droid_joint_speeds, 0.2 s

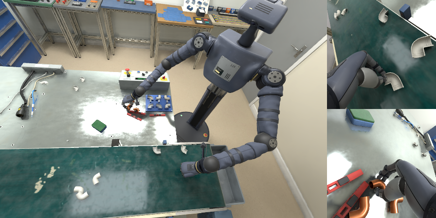R joints 13 36 -21 72 6 -55 63, 533 -461 15, 0 0 -100, 73 -68 0, 22, tips 15 29 124, 24 65 125, 7 66 125, -9 40 66, -22 39 59. L joints 57 34 -67 69 71 -60 -21, 616 203 151, -13 18 -97, -64 73 22, 0, tips 15 -39 125, 17 -53 126, 6 -44 75, -10 -40 66, -22 -39 59. Torso joints 825. Base. Camera 899 121 1011, -48 -30 -83, -67 73 13

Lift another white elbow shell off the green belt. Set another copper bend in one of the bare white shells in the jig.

[0.00, 0.00, 0.00, 0.00, 0.00, 0.00, 0.00, 0.85, 0.000, 0.021, -0.007, 0.000, -0.011, -0.005, 0.000, -0.005, -0.005, -0.005, 0.000, -0.015, 0.004, 0.001, -0.006, 0.00, 0.00, 0.00, -0.01, 0.00, 0.00, -0.01, 1.00, 0.005, -0.006, -0.008, 0.003, 0.013, -0.009, 0.000, 0.000, 0.000, 0.000, 0.000, 0.000, 0.000, 0.000, 0.000, 0.000, 0.000, 0.000, 0.00]
